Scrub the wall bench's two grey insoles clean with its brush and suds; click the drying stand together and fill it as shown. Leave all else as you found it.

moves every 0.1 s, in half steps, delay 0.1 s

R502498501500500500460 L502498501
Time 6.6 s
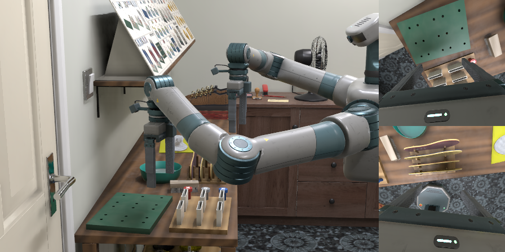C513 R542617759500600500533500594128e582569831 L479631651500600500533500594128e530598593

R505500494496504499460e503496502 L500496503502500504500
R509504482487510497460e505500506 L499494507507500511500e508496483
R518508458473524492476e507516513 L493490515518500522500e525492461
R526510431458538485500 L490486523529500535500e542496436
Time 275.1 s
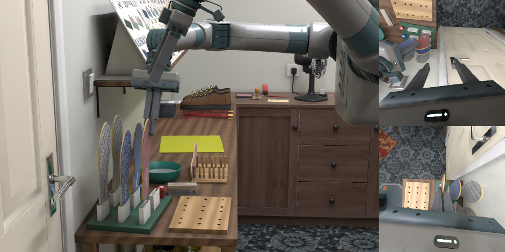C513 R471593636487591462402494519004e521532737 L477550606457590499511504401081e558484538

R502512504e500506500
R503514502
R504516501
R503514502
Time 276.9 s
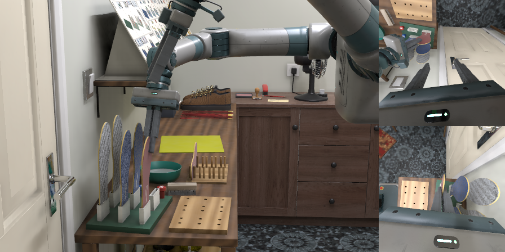C513 R471606637487591461402494519004e521539738 L477550606457590499511504401081e557483538

hold
hold
hold
hold
R502504501500500500530
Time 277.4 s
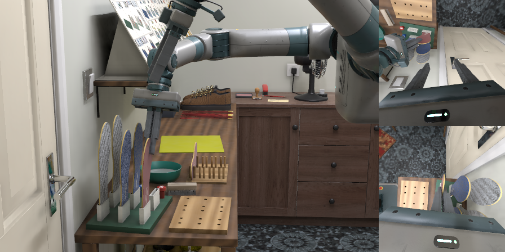C513 R471607637487591461402494519004e521539738 L477549606457590499511504401081e557483538

R502502501
R502498501
R503492502
R505488504
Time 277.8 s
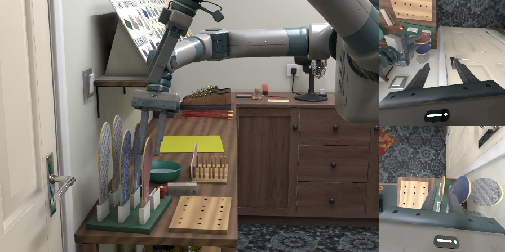C513 R471607636487591461402494519034e521540737 L477550605457590499511504401081e557483538

R505486504
R503474502
R503460502
R506438502500502500500e502460501
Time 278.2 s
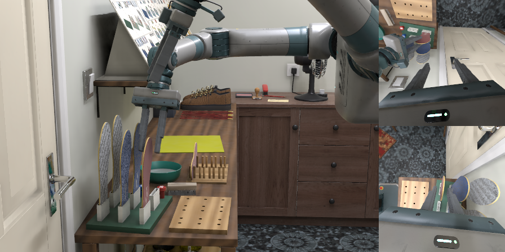C513 R471605637487591461402494519034e521539738 L477549606457590499511504401081e557483538

R512426507499506502500
R529428525497518500500
R546442546494532498500
R560470580486550492500
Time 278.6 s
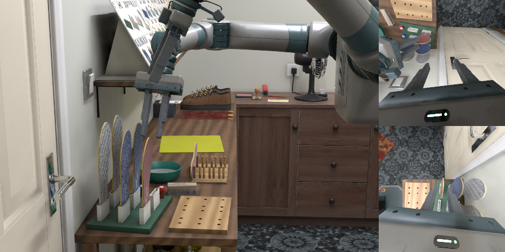C513 R474594638484591461403494525034e521531740 L477550605457590499511504401081e557483538

R567498606479564484500
R567520628471574475500e548526659
R561534639466576466500e560544661
R552542647464576459500e575558665
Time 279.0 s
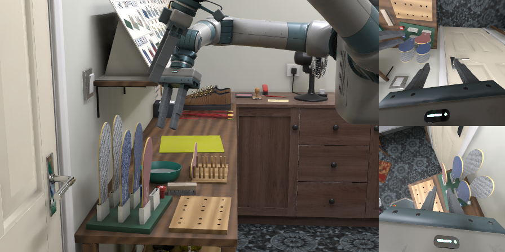C513 R484593656477588458419507559034e526529761 L477549606457590499511504401081e557483538

R546546650463574453500e588564660
R538546654461572449500e602568653
R532546657461570446500e610564639
R528546659463568443500e615558625
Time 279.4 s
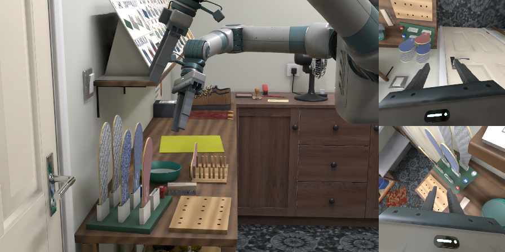C513 R491601681479583448457540581034e541539789 L477550606457590499511504401081e557483538

R525544659463566440500e618550609
R524542658464564439500e616540595
R521540658465564437500
R521538658466562436500
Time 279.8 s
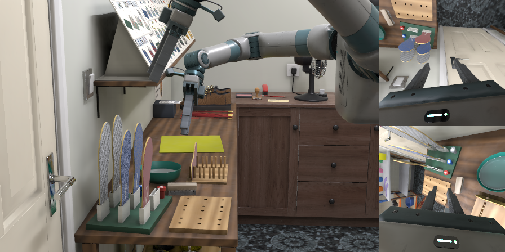C513 R495608708485577438508564577034e561547810 L477549606457590499511504401081e557483538

R521536658468560434500
R524538658469558433500
R524538658470558431500e568514533
R527540658471556429500e559508526
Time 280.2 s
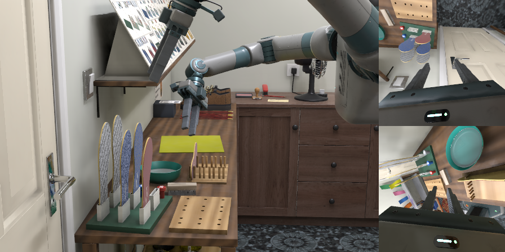C513 R498615736490569428557563552034e579552821 L477549606457590499511504401081e557483538

R528540656473554431500
R529542655473552431500
R528542653473550431500
R523540642476546433500
